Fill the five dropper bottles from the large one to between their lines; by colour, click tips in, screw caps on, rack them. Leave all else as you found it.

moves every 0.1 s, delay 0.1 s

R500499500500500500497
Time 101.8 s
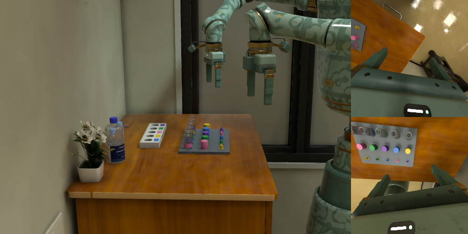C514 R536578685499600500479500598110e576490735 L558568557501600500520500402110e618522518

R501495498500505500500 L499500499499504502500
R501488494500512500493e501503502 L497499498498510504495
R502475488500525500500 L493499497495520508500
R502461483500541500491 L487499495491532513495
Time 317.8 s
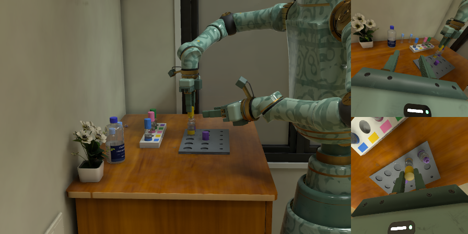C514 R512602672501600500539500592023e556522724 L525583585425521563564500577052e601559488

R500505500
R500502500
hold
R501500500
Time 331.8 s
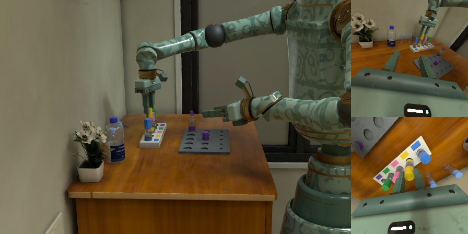C514 R473599662500600500450500413023e538532690 L525583585425521563564500577052e601559488

hold
hold
R500502500
R500504500
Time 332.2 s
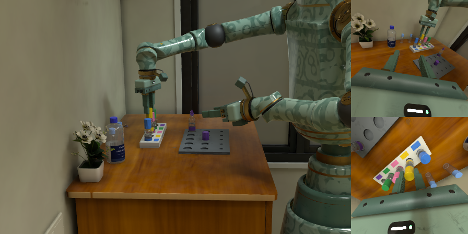C514 R472600662500600500450500414023e538532690 L525583585425521563564500577052e601559488

R500505500
R500505500
R501505500
R501504500
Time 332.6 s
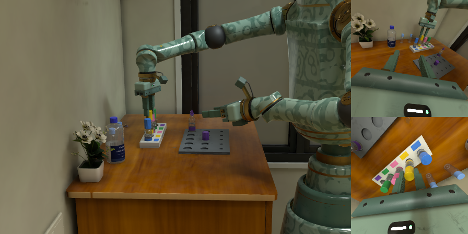C514 R472602662500600500450500414023e538533689 L525583585425521563564500577052e601559488

hold
hold
hold
R500501500
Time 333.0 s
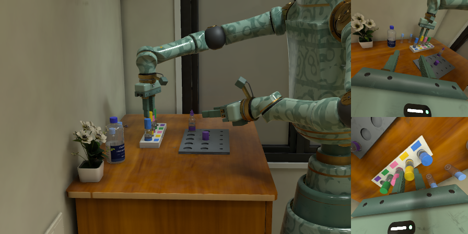C514 R472603662500600500450500414023e538534689 L525583585425521563564500577052e601559488

R500503500
R501506500
R501507500
R501506500
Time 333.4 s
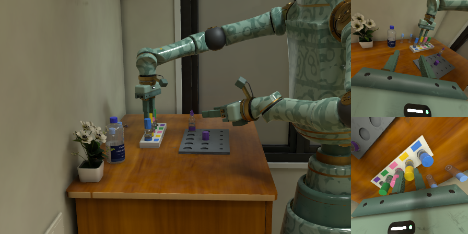C514 R473605662500600500450500413023e538535688 L525583585425521563564500577052e601559488

R500504500
R500502500
R500501500500500500514
hold
